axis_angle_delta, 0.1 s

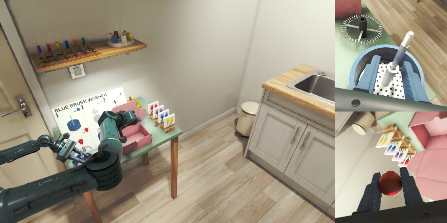R 680 -104 278, 80 13 -59, -53 63 -57, 28. L 466 93 69, 44 -70 -55, -85 -53 1, 34. Base. Camera 154 -716 900, 64 50 -58, 61 -79 -1

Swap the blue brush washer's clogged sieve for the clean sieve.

right position: 0.0 0.0 0.0; gripper: 1.8
left position: -0.1 0.1 0.2; rotation: 0.89 0.31 -0.33 0.1
base: 0.0 0.0 0.0
